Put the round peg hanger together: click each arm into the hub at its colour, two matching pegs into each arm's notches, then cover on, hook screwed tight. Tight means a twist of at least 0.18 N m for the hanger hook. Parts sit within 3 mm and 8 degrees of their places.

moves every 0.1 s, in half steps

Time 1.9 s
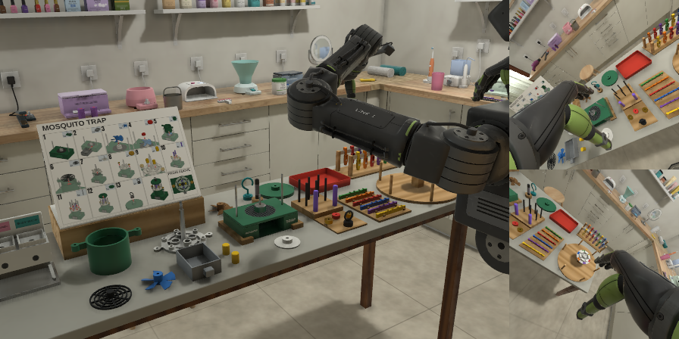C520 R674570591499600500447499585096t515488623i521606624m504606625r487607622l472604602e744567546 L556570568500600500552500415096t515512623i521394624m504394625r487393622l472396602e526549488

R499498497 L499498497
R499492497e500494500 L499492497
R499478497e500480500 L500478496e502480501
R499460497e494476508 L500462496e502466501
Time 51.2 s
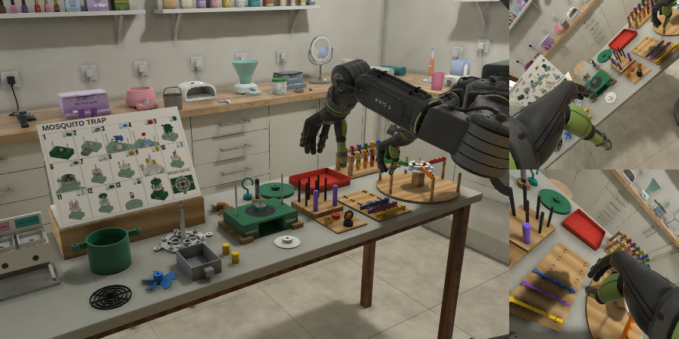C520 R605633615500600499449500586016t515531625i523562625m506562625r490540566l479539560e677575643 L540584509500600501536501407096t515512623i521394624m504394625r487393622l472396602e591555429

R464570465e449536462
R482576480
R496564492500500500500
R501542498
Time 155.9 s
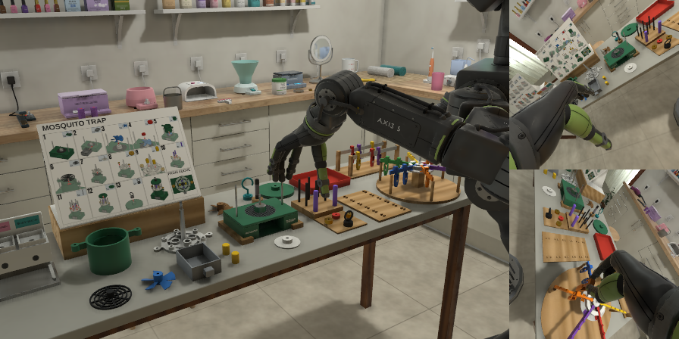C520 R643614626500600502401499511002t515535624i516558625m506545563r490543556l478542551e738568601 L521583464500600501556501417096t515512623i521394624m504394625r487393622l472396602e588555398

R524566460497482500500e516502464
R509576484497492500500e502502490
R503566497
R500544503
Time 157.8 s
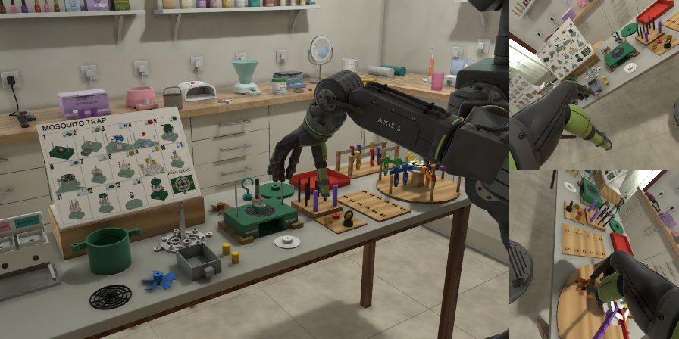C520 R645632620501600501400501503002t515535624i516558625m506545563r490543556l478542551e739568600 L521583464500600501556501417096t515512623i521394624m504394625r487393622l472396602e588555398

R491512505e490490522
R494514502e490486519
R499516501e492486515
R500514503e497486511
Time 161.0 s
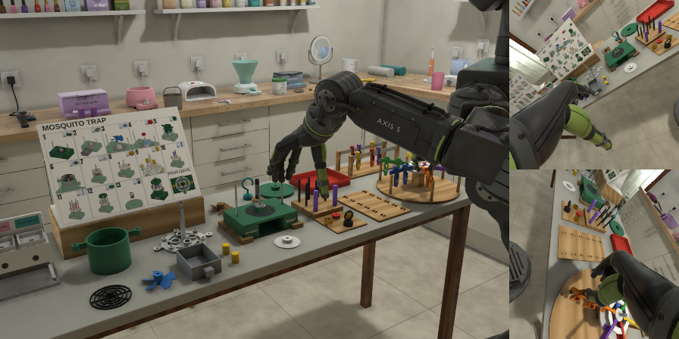C520 R638632621502600502400502502013t514527624i515565625m506544574r490540566l478539559e732559613 L521584464500600501556501417096t515512623i521394624m504394625r487393622l472396602e588555398

R502496506
R496482517498504504500t501503500
R488474532500510503500t500501499
R477478561501520501500t499499499
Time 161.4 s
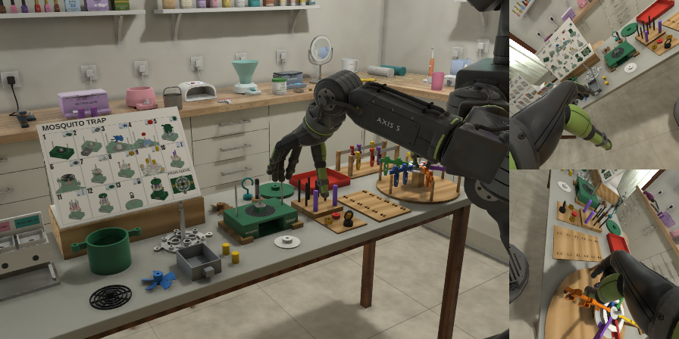C520 R638629625501600501400501505009t516531625i515565625m506544574r490540566l478539559e732559612 L521583465500600501556501417096t515512623i521394624m504394625r487393622l472396602e588555398

R462484590500530500500
R454492613500536500500t499498500
R450498622500540500500
R450500625501540501500
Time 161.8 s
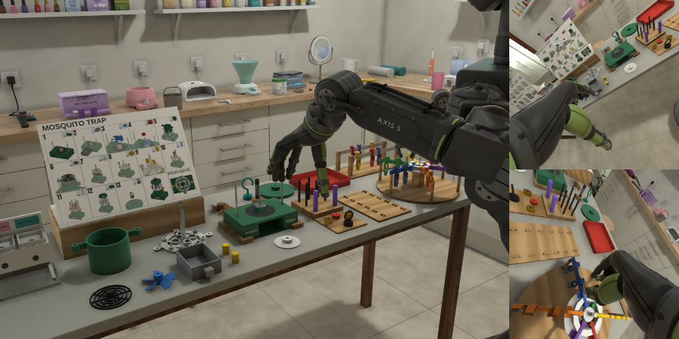C520 R629627647501600500405501530011t515529624i515565625m506544574r490540566l478539559e722557624 L521583464500600501556501417096t515512623i521394624m504394625r487393622l472396602e589555398

R452498623501540501500
R452498623503540500500
R452498623503540500500
R452500623503540500500e410482546 Le499500499
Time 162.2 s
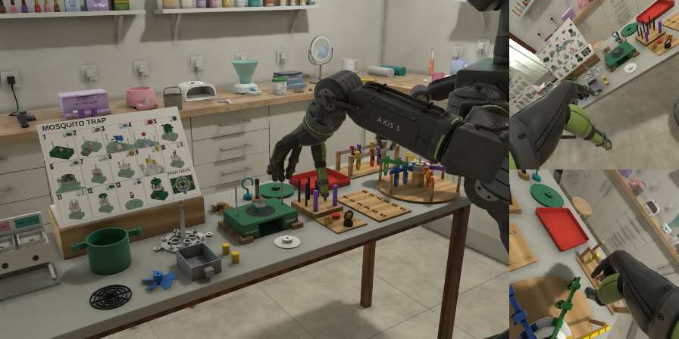C520 R618627673501600500418501557011t515528624i515565625m506544574r490540566l478539559e706555635 L521583465500600501556501417096t515512623i521394624m504394625r487393622l472396602e589555398

R452500623503540500500e400482541
R450498625503540500500e395488535
R453502619501540499500e388498528
R461508604503536500500e394508519
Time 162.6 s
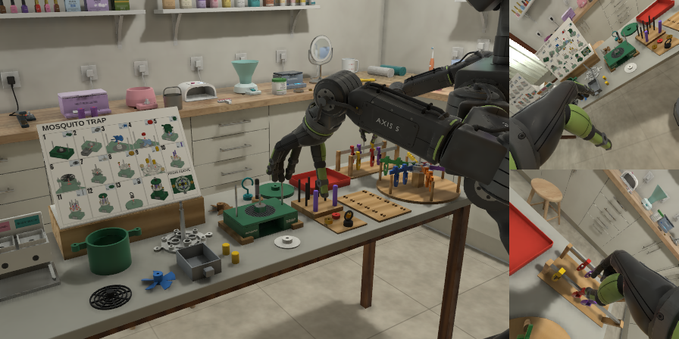C520 R607627700501600499438501578011t515528624i515565625m506544574r490540566l478539559e683552643 L521583465500600501556501417096t515512623i521394624m504394625r487393622l472396602e588555398

R468514585503528500500e403514511
R481520551503518500500e433520503
R493522522
R502516506
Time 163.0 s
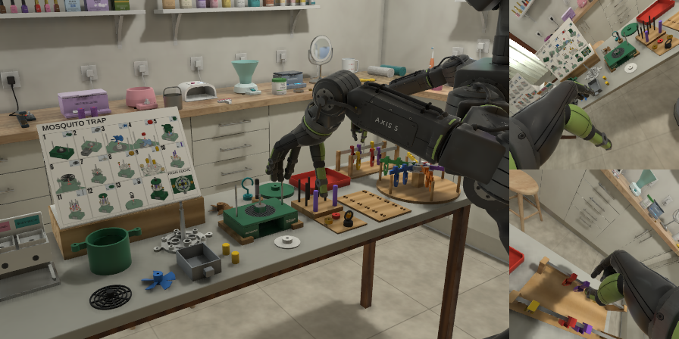C520 R602632712500600500450500586011t515528624i515565625m506544574r490540566l478539559e668556644 L520583465500600501556501417096t515512623i521394624m504394625r487393622l472396602e588555398

hold
hold
hold
hold
hold
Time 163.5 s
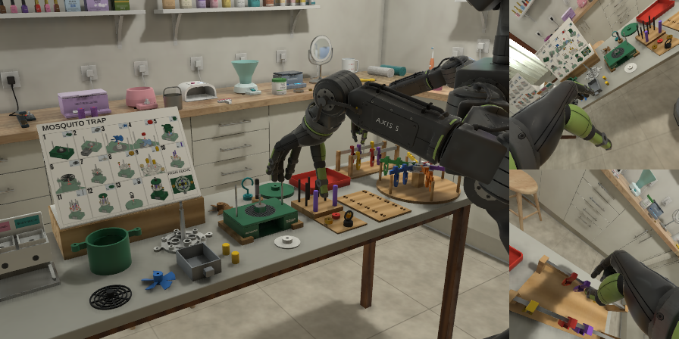C520 R602633712500600501449500586011t515528624i515565625m506544574r490540566l478539559e668556644 L520583465500600501556501417096t515512623i521394624m504394625r487393622l472396602e588555398

hold
R503496497
R504496496
hold
hold
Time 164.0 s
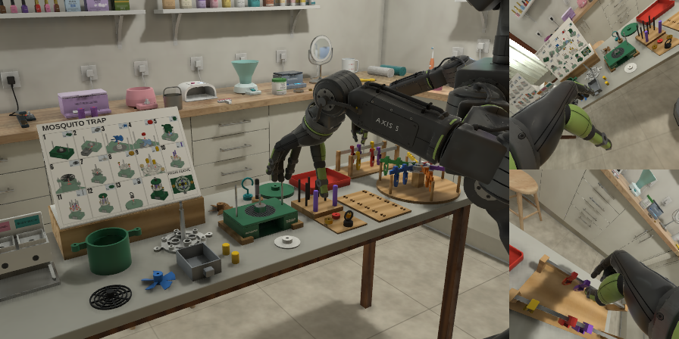C520 R603632712500600501449500586011t515528624i515565625m506544574r490540566l478539559e669556644 L520583465500600501556501417096t515512623i521394624m504394625r487393622l472396602e588555398

hold
R501508501
R500520503
R499524501
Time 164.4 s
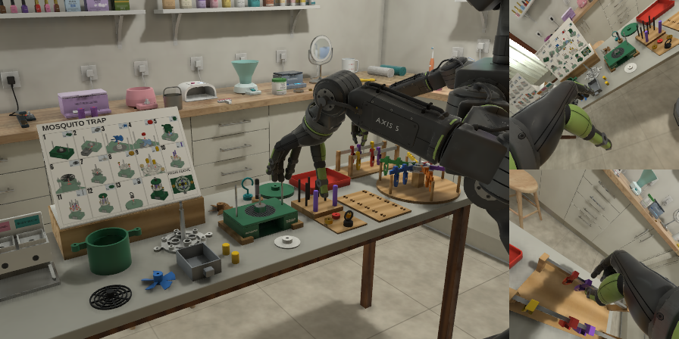C520 R603635712500600500449500586011t515528624i515565625m506544574r490540566l478539559e668557644 L520583465500600501556501417096t515512623i521394624m504394625r487393622l472396602e588555398

R500520500499500501500
R501512499
R501502499500500500500
hold
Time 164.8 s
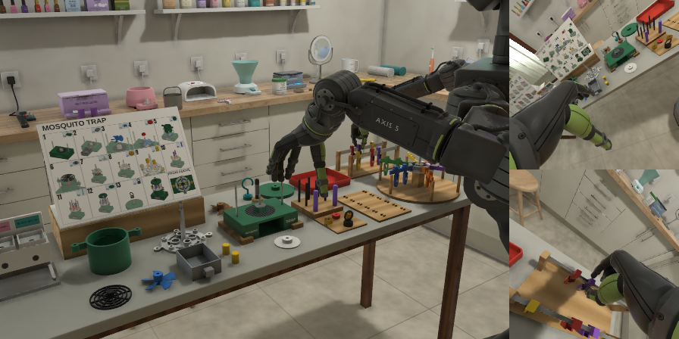C520 R603638712500600500449500586011t515528624i515565625m506544574r490540566l478539559e667559644 L520583465500600501556501417096t515512623i521394624m504394625r487393622l472396602e588555398

Rt500505500i500495500
hold
Rt500505500i500494500
Rt500505500i501494500
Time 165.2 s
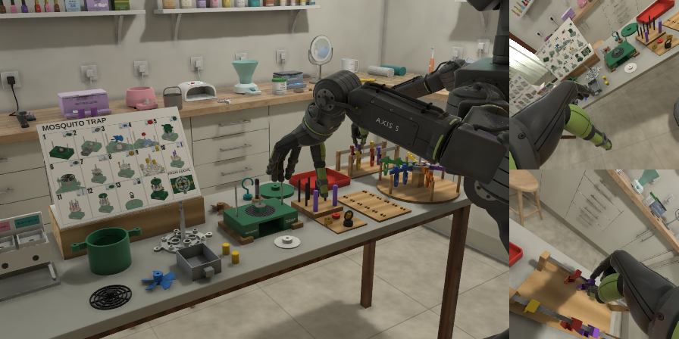C520 R603638712500600500449500586004t515533624i515560626m506544574r490540566l478539559e667559644 L520583465500600501556501417096t515512623i521394624m504394625r487393622l472396602e588555398

R501498499t500504500i501494500
Rt500501499i500498499
Rt501505498i501494497m500500499r500500499l501500499
Rt501509497i502490496m500500497r500500497l501500497
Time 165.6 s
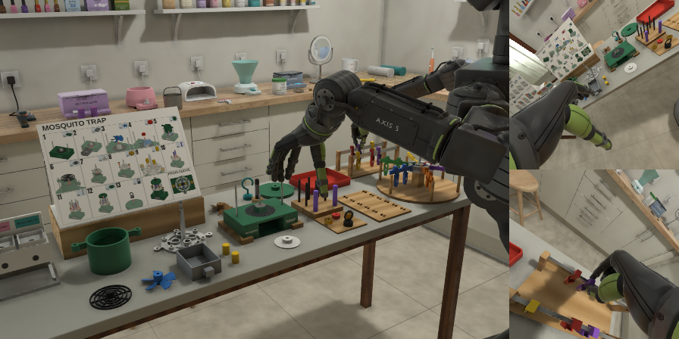C520 R603638712500600500449500586002t515534624i516559625m506544573r490540565l479539559e667559644 L520583465500600501556501417096t515512623i521394624m504394625r487393622l472396602e588555398

Rt501511497i502488496
Rm500500497r500500497l501501497
Rm500500497r500500497l501501497
Rm500500497
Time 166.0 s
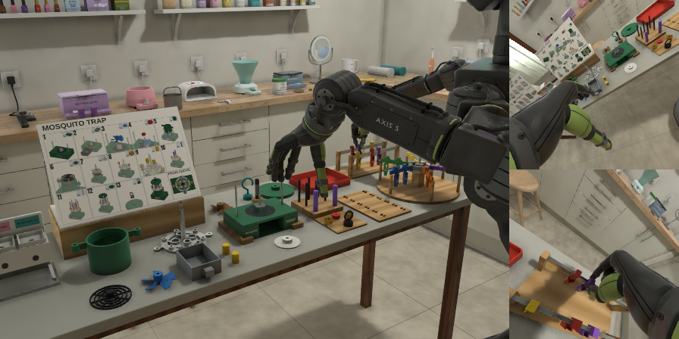C520 R603638712500600500449500586001t515535624i516558625m506544569r490540561l479540555e667559644 L520583465500600501556501417096t515512623i521394624m504394625r487393622l472396602e588555398

Rm500500497r500500497l500500498
R501496499
R501484499m500500497r500501497l500500498
R501464499
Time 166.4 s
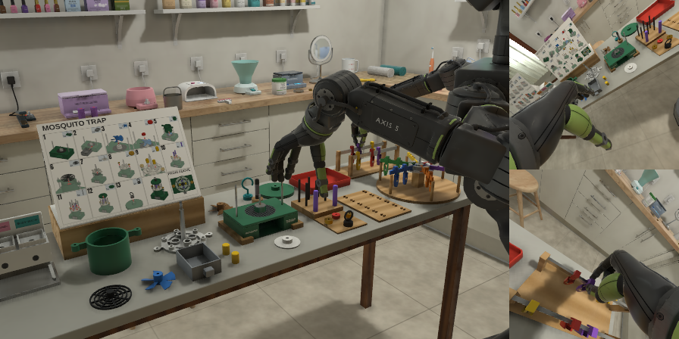C520 R602636712500600500449500586001t515535624i516558625m507544566r490541558l479540553e667558644 L520583465500600501556501417096t515512623i521394624m504394625r487393622l472396602e588555398

R501434499
R503410497500498500500m500500497r500501498l500501499
R511406488500490500500e538456498
R523418472500478500500 Le501498499
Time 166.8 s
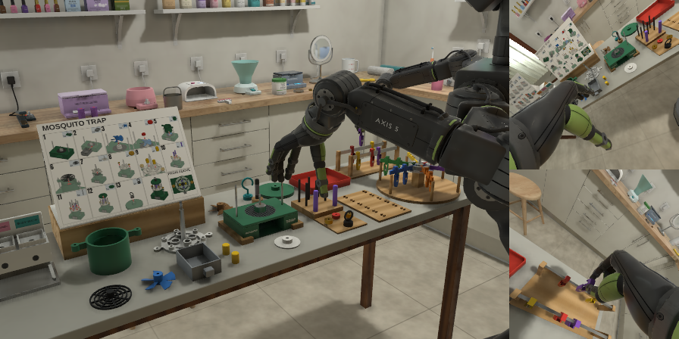C520 R604618710500600501445500583001t515535624i516558625m507544563r490542556l478541551e673551644 L520584465500600501556501417096t515512623i521394624m504394625r487393622l472396602e588556398

R546442446497458500500m500501499r499501499l500501499
R564460424497438500500
R579482411497424500500
R581492404499418501500
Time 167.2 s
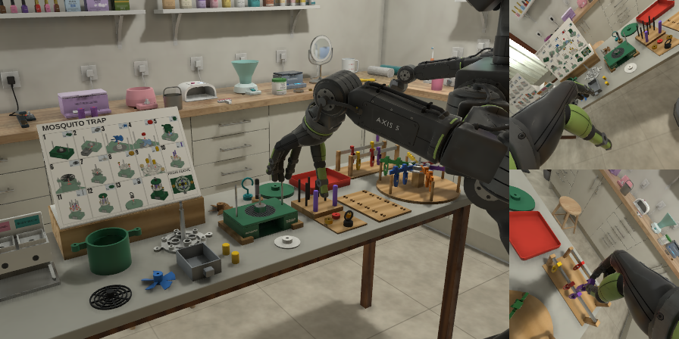C520 R618611694501600500413500549002t515535624i516558625m507545562r490542556l478542551e696550639 L521583465500600501556501417096t515512623i521394624m504394625r487393622l472396602e588555398

R582498403499418501500
R581498401497416500500
R581498401497416500500
R581498401496416501500
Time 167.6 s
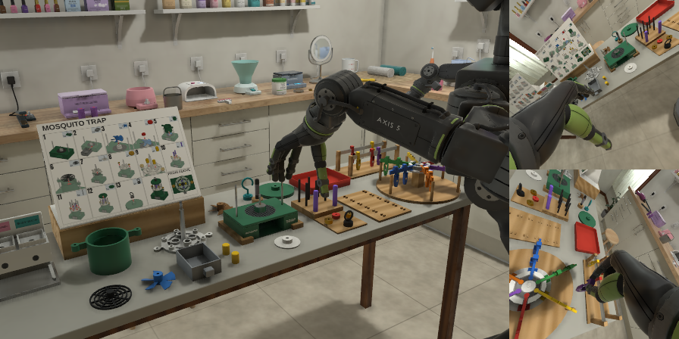C520 R635611673500600501400501491002t515535624i516558625m507545562r490542556l478542551e713555630 L521583465500600501556501417096t515512623i521394624m504394625r487393622l472396602e589555398

R582500403496416501500
R582500403497416500500e540518464
R582504403497416500500e537520467
R578510407497420500500e532516469
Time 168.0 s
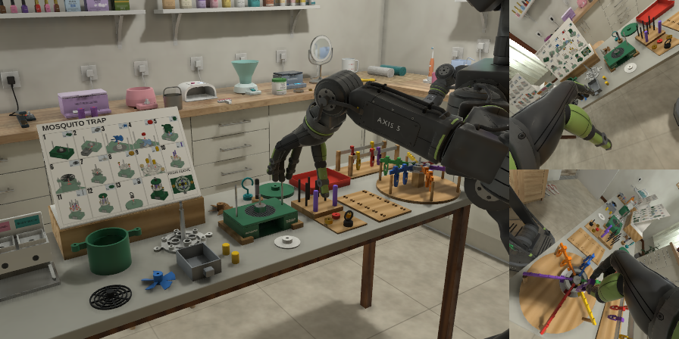C520 R653612652499600501424500435002t515535624i516558625m507545562r490542556l478542551e723558622 L521583465500600501556501417096t515512623i521394624m504394625r487393622l472396602e588555398

R565528423496434498500
R547546445497452497500
R527566468497472497500
R511574488499488499500
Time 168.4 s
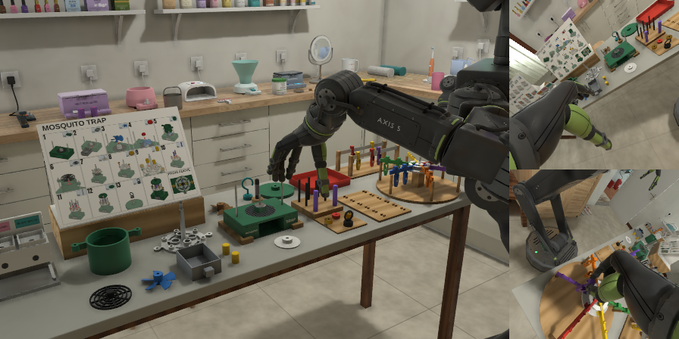C520 R662623642500600500447500415002t515535624i516558625m507545562r490542556l478542551e727559619 L521583464500600501556501417096t515512623i521394624m504394625r487393622l472396602e588555398

R503564497
R500542500
R499520501
hold
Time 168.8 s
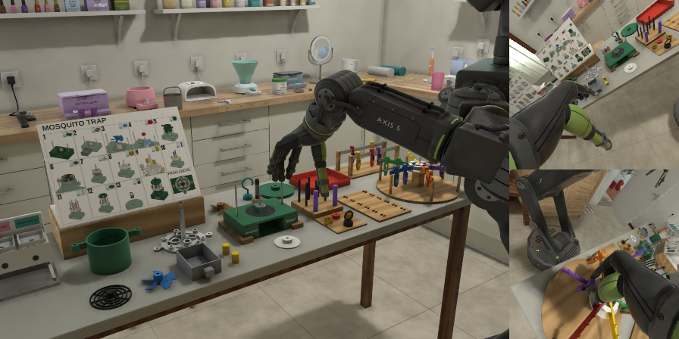C520 R662631642500600500448500415002t515535624i516558625m507545562r490542556l478542551e725558621 L521583465500600501556501417096t515512623i521394624m504394625r487393622l472396602e588555398

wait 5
R499500501
hold
R497498500
R497498500
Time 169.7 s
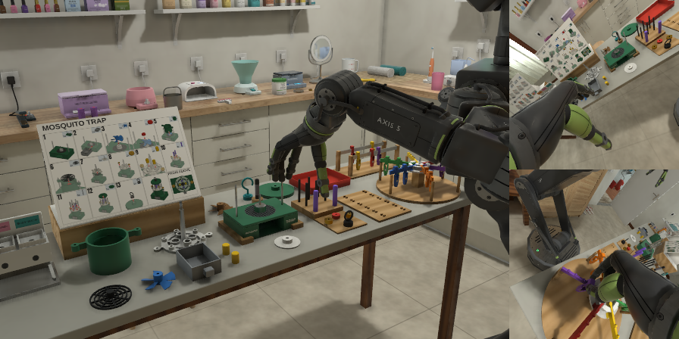C520 R662631642500600500448500415002t515535624i516558625m507545562r490542556l478542551e725558621 L521583465500600501556501417096t515512623i521394624m504394625r487393622l472396602e588555398

hold
hold
R497502497
R495504494501500501500
R493508493
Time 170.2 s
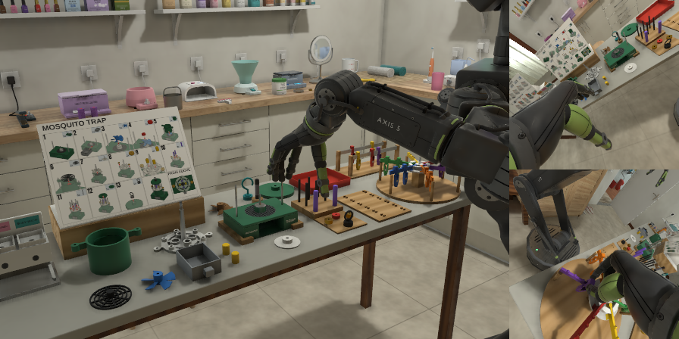C520 R661632641500600501448500415002t515535624i516558625m507545562r490542556l478542551e725558621 L521583465500600501556501417096t515512623i521394624m504394625r487393622l472396602e588555398

R495512494503498500500
R497514497
R499514499
R499512501
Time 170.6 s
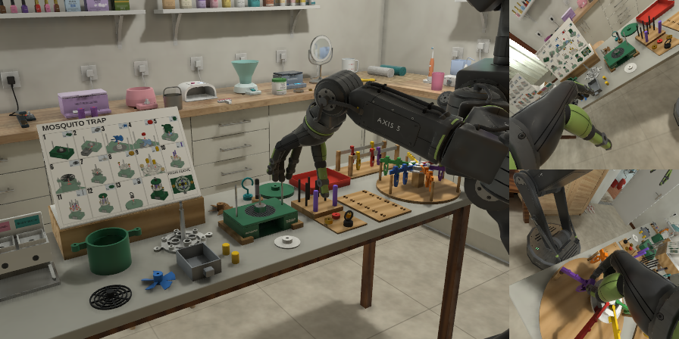C520 R661635640500600502449501414002t515535624i516558625m507545562r490542556l478542551e724558621 L521583465500600501556501417096t515512623i521394624m504394625r487393622l472396602e588555398

R499510501
hold
hold
R500500500
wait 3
Rt501508498i501492498
Rt500503499i500497499
Rt500499500i500501500
Rt500497500i500503500
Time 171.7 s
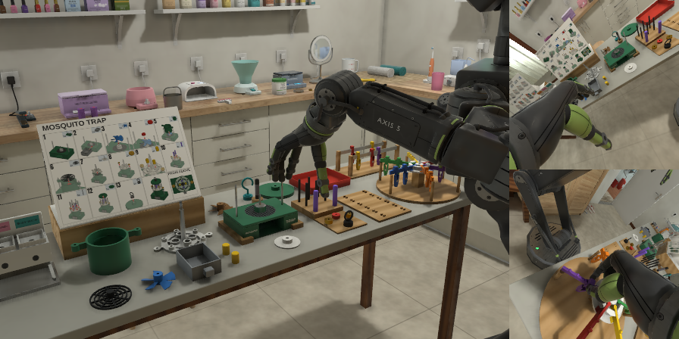C520 R661636640500600502448501414003t515534624i516559626m507545562r490542556l478542551e724558622 L521583465500600501556501417096t515512623i521394624m504394625r487393622l472396602e588555398

Rt500495500i499505500
Rt500494500i499506500m500499505r500500503l500499504
Rt500496500m500499504r500499503l500499503
Ri500502500m500499507r500498507l501498506
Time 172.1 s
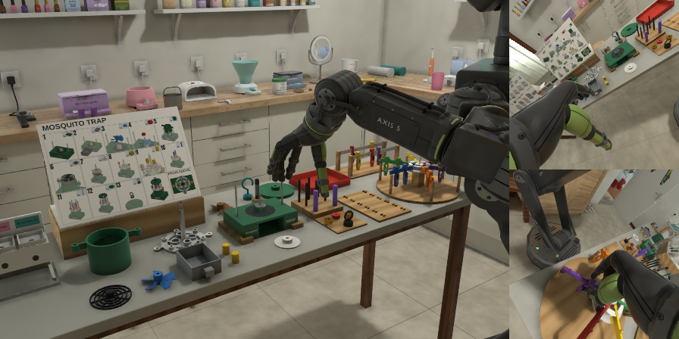C520 R661636640500600502448501414012t515528624i515565626m507544566r490542558l478541553e724558622 L521583465500600501556501417096t515512623i521394624m504394625r487393622l472396602e588555398

R499496501r500499504l500500503
R497484500m499500504l500501503
R497472497m499501503r500500502l500500502
R491474484m500500502e511508488
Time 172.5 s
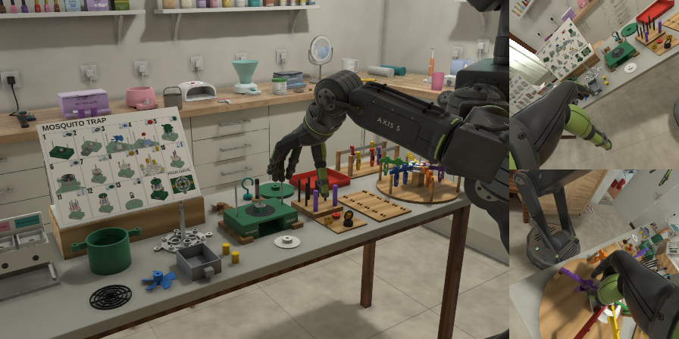C520 R660633640500600502448501414012t515528624i515566626m506544571r490541563l478541557e725558621 L521583465500600501556501417096t515512623i521394624m504394625r487393622l472396602e588555398

R482486473m500500502r500500502
R483502478m500500502r500500502l501500501
R494516490m500500502l501500501
R499518499
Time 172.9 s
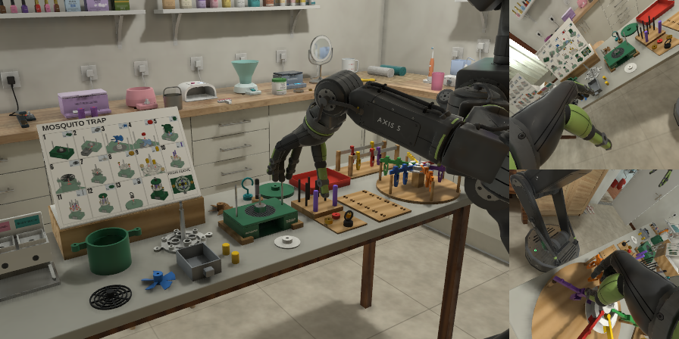C520 R658632636500600502448502414013t515527624i515566626m506544574r490541565l479540559e725559620 L521583464500600501556501417096t515512623i521394624m504394625r487393622l472396602e589555398

R501524499497500500500t500502500r500500501l500499501
hold
hold
Rt500504500
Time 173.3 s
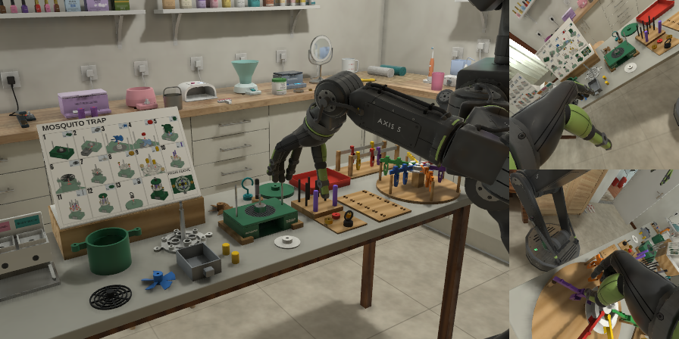C520 R658633636501600503448503414014t515526624i515566626m506544574r490541566l478539560e725559621 L521584464500600501556501417096t515512623i521394624m504394625r487393622l472396602e588555398

Rt499504500
R503520500t499505501
R503508500
R501494501494502502500
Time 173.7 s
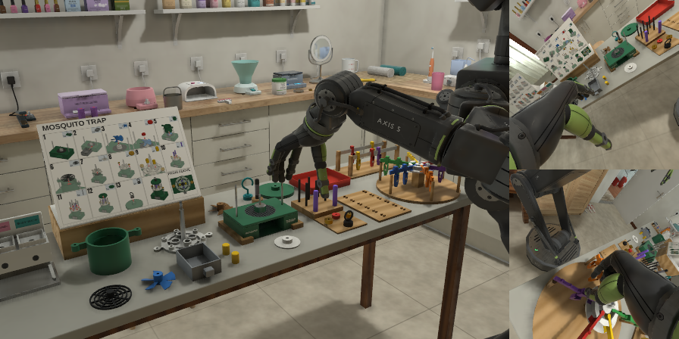C520 R658632636501600503448503414012t515528625i515566626m506544574r490541566l478539560e725559621 L521584464500600501556501417096t515512623i521394624m504394625r487393622l472396602e588555398

R495482510496508504500t499504499
R487474522497518503500t500501499
R473476542500540500500t500498500
R459484566500562500500
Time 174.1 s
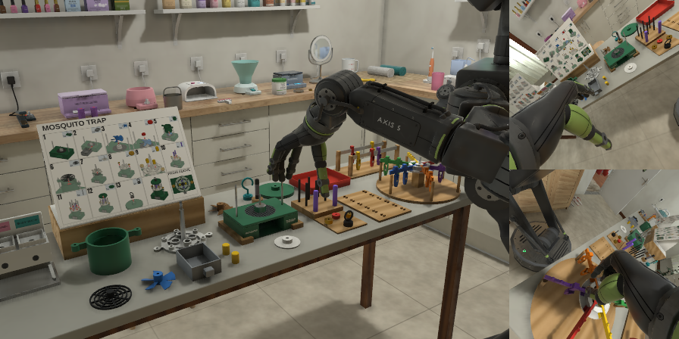C520 R654628643500600501431501428010t515530625i515566626m506544574r490541566l478539560e725559620 L521583464500600501556501417096t515512623i521394624m504394625r487393622l472396602e589555398

R448492589500582500500
R439498606500594500500e479500519
R434500612500602500500
R435500614503602500500
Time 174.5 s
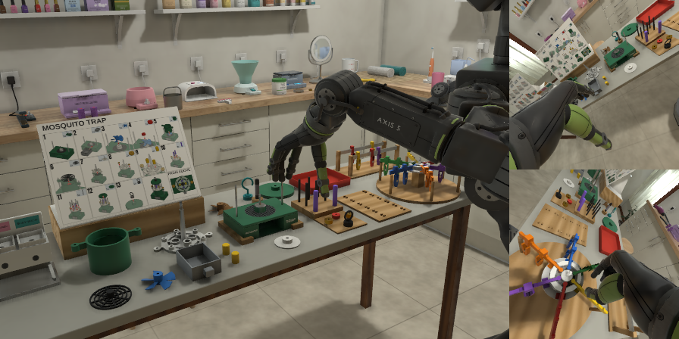C520 R641627665501600500401501490011t515529625i515566626m506544574r490541566l478539560e721558625 L521583465500600501556501417096t515512623i521394624m504394625r487393622l472396602e589555398

R442500603503594500500
R445498589501582501500
R450498582504578502500
R453500582503576500500
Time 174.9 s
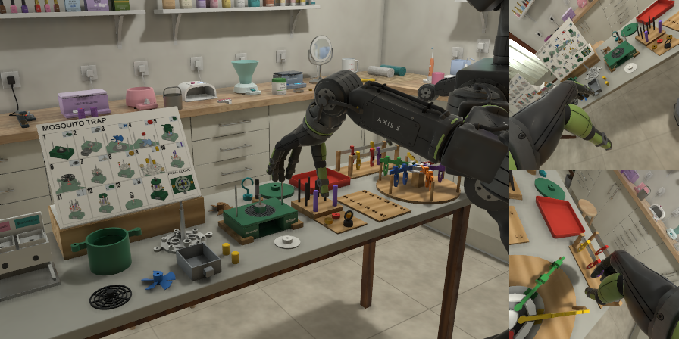C520 R630628684501600499413501550011t515529625i515566626m506544574r490541566l478539560e711555632 L521583465500600501556501417096t515512623i521394624m504394625r487393622l472396602e589555398

R451498581503574500500
R456504574503568500500
R462512563504558499500
R475520544504540499500
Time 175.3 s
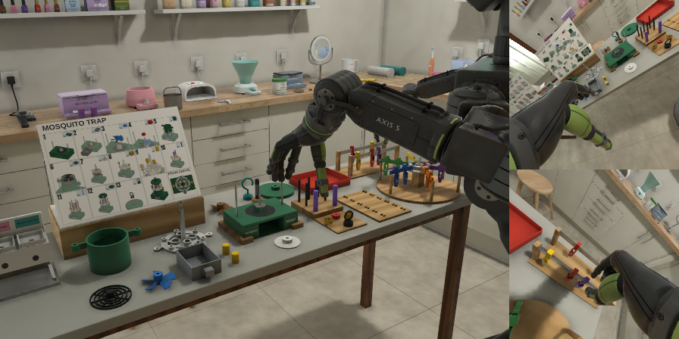C520 R621629699500600499444501583011t515529625i515566626m506544574r490541566l478539560e696554639 L521583465500600501556501417096t515512623i521394624m504394625r487393622l472396602e589555398

R487522522503520500500
R500518506
hold
hold
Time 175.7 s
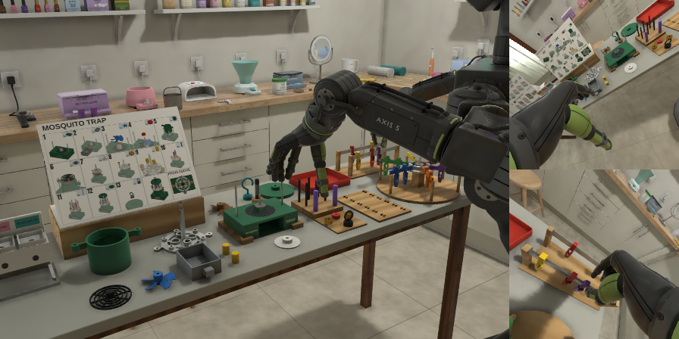C520 R620633701500600500449500586011t515529625i515566626m506544574r490541566l478539560e692555640 L521583465500600501556501417096t515512623i521394624m504394625r487393622l472396602e589555398

hold
R500498500
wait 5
R501498499
hold
hold
R500508500500502500500
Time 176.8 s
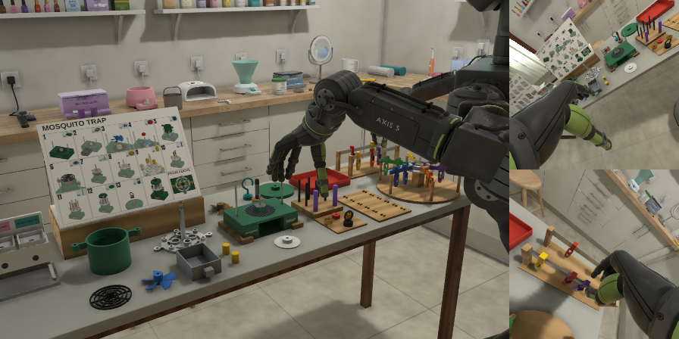C520 R620632701500600500448500586011t515529625i515566626m506544574r490541566l478539560e692555640 L521583465500600501556501417096t515512623i521394624m504394625r487393622l472396602e589555398

R500518500501504499500
R499522499
R499520501
R500512500
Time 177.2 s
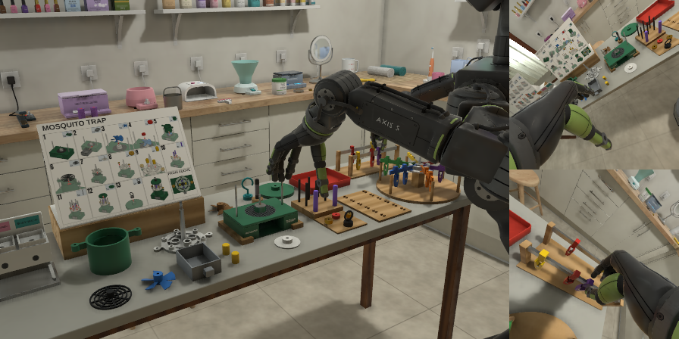C520 R620637701501600500450500587011t515529625i515566626m506544574r490541566l478539560e690556641 L521583465500600501556501417096t515512623i521394624m504394625r487393622l472396602e589555398

hold
hold
Rt500507500i500494500
hold
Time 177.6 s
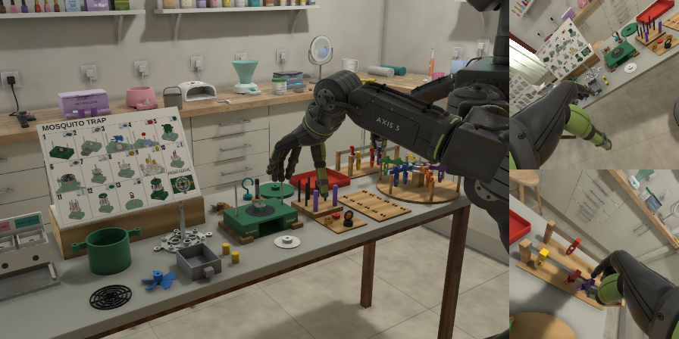C520 R620638701500600500450500587009t515530625i515564626m506544574r490541566l478539560e690556641 L521583465500600501556501417096t515512623i521394624m504394625r487393622l472396602e589555398

Rt500507500i500494500
Rt501507500i501494500
Rt501504499i501496499
R500500500t501508497i501493497m500500499r500500499l501500499
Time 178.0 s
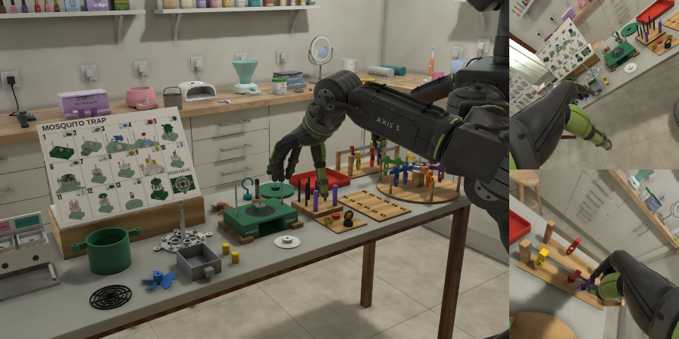C520 R620637701500600501450500587001t515536626i516560626m506544574r490541566l478539560e690556641 L521583465500600501556501417096t515512623i521394624m504394625r487393622l472396602e589555398

Rt501512495i502489495m500500497r500500497l501500497
Rt501513495i502488496
Rm500500497r500500497l501500497
Rt501512496m500500497r500500497l501501497
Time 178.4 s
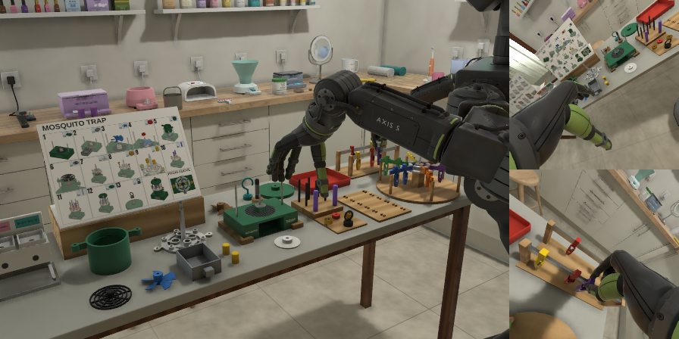C520 R620638701501600500450500587000t515536624i516559625m506544571r490540563l479539557e690557641 L521583465500600501556501417096t515512623i521394624m504394625r487393622l472396602e589555398

Rm500500497
Rm500500497r500500497l500500498
Rm500500497l500500498
R500496500m500500497r500501497l500500498
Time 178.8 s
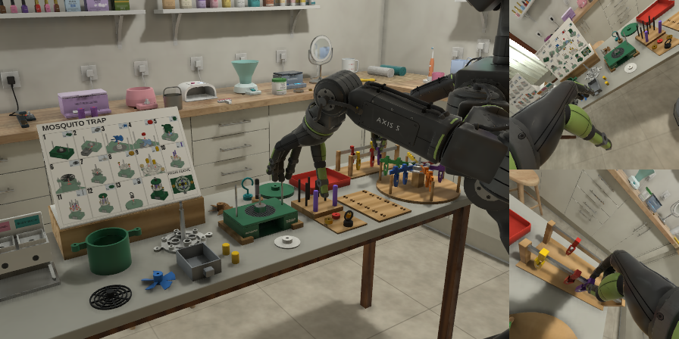C520 R620638701501600500450500587000t515536624i516559626m507544567r490540559l479540553e690557641 L521583465500600501556501417096t515512623i521394624m504394625r487393622l472396602e589555398

R500482500
R500462500m500500497r500501498l500501498
R500432500
R502408496500498500500
